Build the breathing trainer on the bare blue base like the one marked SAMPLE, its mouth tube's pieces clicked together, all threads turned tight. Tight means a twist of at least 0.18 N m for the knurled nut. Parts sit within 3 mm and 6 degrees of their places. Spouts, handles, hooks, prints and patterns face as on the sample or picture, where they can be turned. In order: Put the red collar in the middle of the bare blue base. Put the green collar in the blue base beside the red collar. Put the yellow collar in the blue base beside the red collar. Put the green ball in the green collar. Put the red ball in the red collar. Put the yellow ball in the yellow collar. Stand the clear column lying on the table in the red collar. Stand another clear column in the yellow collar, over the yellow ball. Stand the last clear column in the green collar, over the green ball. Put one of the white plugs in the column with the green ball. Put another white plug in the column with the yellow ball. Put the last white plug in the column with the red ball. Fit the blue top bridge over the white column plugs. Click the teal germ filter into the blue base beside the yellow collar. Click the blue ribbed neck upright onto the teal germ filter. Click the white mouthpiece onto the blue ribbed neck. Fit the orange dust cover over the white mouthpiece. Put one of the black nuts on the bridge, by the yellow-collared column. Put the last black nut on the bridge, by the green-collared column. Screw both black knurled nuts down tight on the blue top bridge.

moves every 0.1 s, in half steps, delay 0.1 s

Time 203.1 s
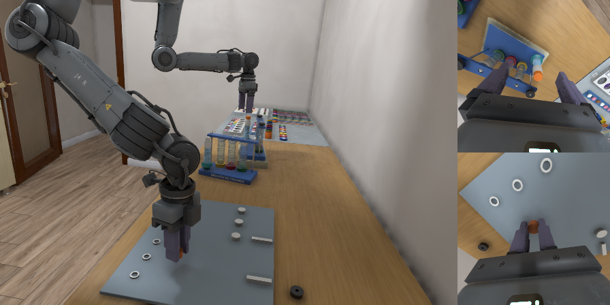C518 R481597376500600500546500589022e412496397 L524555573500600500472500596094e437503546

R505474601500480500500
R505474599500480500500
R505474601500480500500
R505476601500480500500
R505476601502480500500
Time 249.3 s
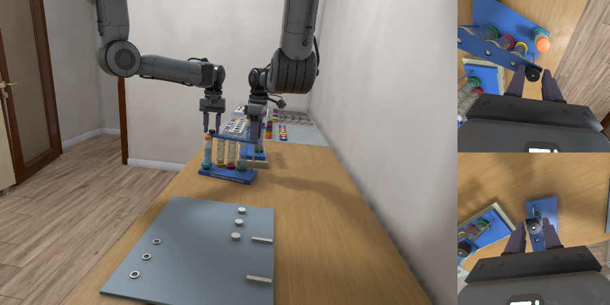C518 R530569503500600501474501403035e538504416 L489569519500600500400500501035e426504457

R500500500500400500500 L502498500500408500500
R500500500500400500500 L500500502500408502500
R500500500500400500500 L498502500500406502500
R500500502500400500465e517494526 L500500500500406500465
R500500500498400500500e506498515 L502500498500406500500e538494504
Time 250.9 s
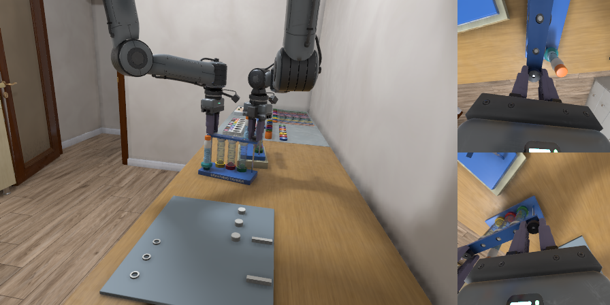C518 R530569503500600500575500434023e541503422 L490569519500600500448500414024e434503459

R500500500500602500500 L498500502500596500500
R500500500502602500500 L498500502500596500500
R500500500502602500500 L498500502500596500500
R500500500500600500500 L498500502500596500500
R500500500502600500500 L498500502502598500500
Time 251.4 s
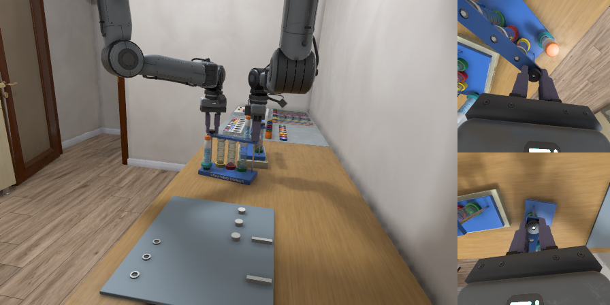C518 R530569503500600500486500401023e537504416 L490569519500600500401500488024e428504458

R500500500502602500500 L498500502502596500500
R500500500500602500500 L498500502500596500500
R500500500500600500500 L498500502500596500500
R500500500502600500500 L498500502500596500500
R500500500502600500500 L498500502500596500500
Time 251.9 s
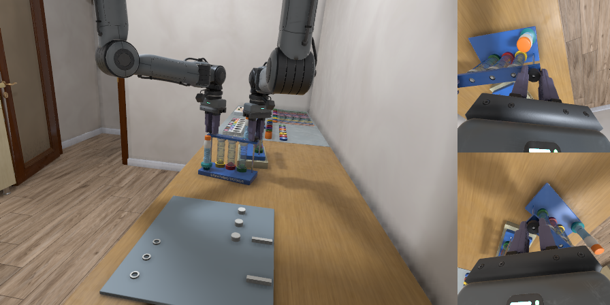C518 R530569503500600500406500465023e536504413 L489569519500600500437500578024e424504457

R500500502500602500500 L498500502500596500500
R500500502500602500500 L498500502500596500500
R500500502500600500500 L498500500500596500500
R500500500500600500500 L498500500500596500500
R500500500500602500500 L500500500500596500500
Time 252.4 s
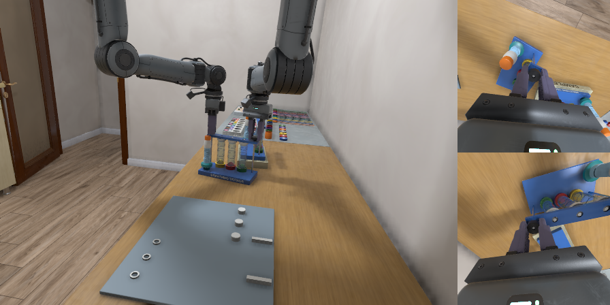C518 R530569503500600500419500558023e534504414 L489569519500600500523500597024e424504458

R500500500500602500500 L500500500500596500500
R500500500500600500500 L500500500500596500500
R500500500500600500500 L498500500500596500500
R500500500500602500500 L498500500500596500500
R500500500500602500500e478494530 L500500500500594500500
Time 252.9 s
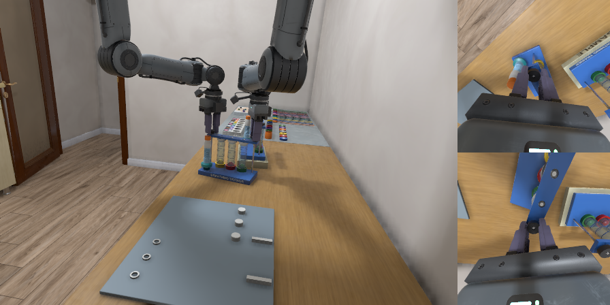C518 R530569503500600500494500600023e532504417 L489569519500600500587500549024e425504462

R500500500500600500500 L500500500500594500500
R500500500500600500500e477494524 L498500500500594500500
R500500500500602500500e486496515 L498500500500592500500
R500500500500594500500e495498507 L498500500500586500500
R500500500500558500500 L498500500500554502500
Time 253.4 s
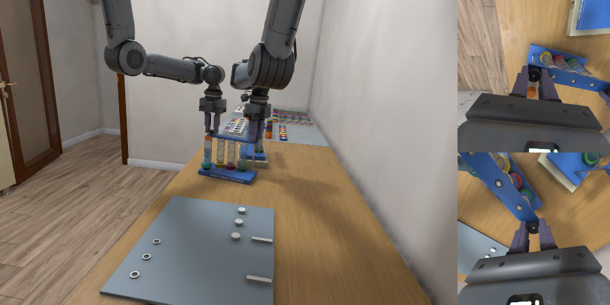C518 R530569503500600500579500561023e526503424 L489569519500600500592500462024e426503469

hold
L498500500500502500500
hold
hold
R500500500500500500512 L500500502500498500511
hold
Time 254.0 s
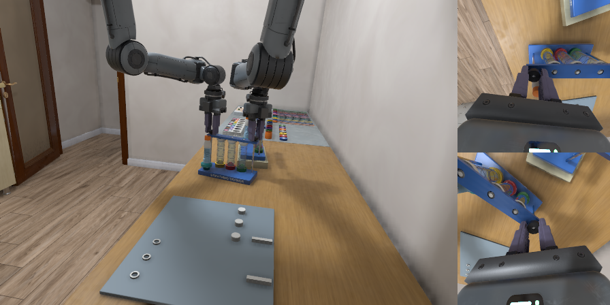C518 R530569503500600500588500547023e526502424 L489569519500600500585500447024e426503472

hold
hold
L500500500
hold
R500500500500492500500 L500500498500492500500
R500500500500456500500 L500500500500456500500
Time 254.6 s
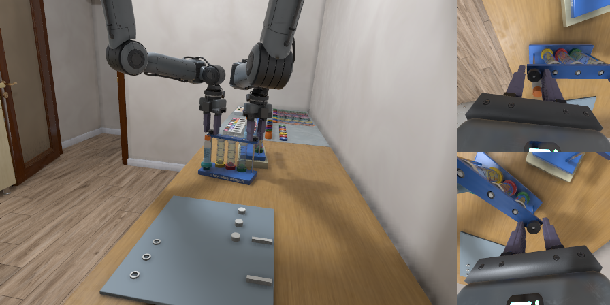C518 R530569503500600500588500548035e526502424 L489569519500600500586500448035e426503471

R500500500500418500500 L502500500500418500500
R502500498500402500500 L500500498500402500500
R500500500500400500500 L500498498500398500500
R498500500500398500500 L500500500500398500500
R500500500500398500500 L500500500500400500500
